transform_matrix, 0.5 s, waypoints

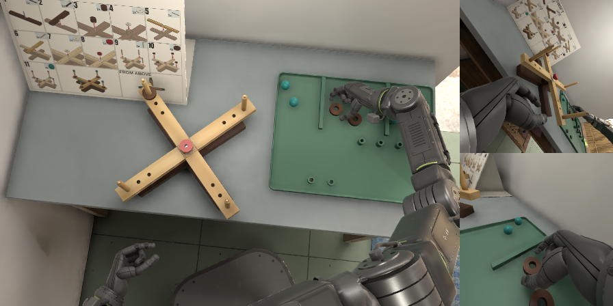R 445 -453 23, 0 47 -88, 100 0 0, 30, tips 13 10 105, 13 69 105, 5 36 62, -8 34 56, -18 33 50. L 288 110 107, 1 -100 1, -91 0 41, 8, tips 12 -25 105, 13 -54 106, 6 -37 62, -8 -33 55, -18 -33 50. Base. Camera 187 -37 1130, 23 -10 -97, -40 -92 0
right matrix: -0.004 1.000 -0.001 0.445 0.882 0.004 0.471 -0.453 0.471 0.001 -0.882 0.023; gripper: 0.030; thumb: 0.013 0.010 0.105; index: 0.013 0.069 0.105; middle: 0.005 0.036 0.062; ring: -0.008 0.034 0.056; little: -0.018 0.033 0.050
left matrix: 0.411 -0.911 0.007 0.288 0.012 -0.002 -1.000 0.110 0.911 0.412 0.010 0.107; gripper: 0.008; thumb: 0.012 -0.025 0.105; index: 0.013 -0.054 0.106; middle: 0.006 -0.037 0.062; ring: -0.008 -0.033 0.055; little: -0.018 -0.033 0.050
base: 0.000 0.000 0.000

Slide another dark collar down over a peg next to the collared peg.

right matrix: -0.004 1.000 0.000 0.446 0.885 0.003 0.466 -0.452 0.466 0.002 -0.885 0.017; gripper: 0.025; thumb: 0.013 0.014 0.105; index: 0.013 0.065 0.105; middle: 0.005 0.037 0.062; ring: -0.009 0.034 0.055; little: -0.018 0.033 0.049
left matrix: 0.411 -0.912 0.007 0.288 0.012 -0.002 -1.000 0.110 0.912 0.411 0.011 0.107; ring: -0.008 -0.034 0.055; little: -0.017 -0.032 0.050
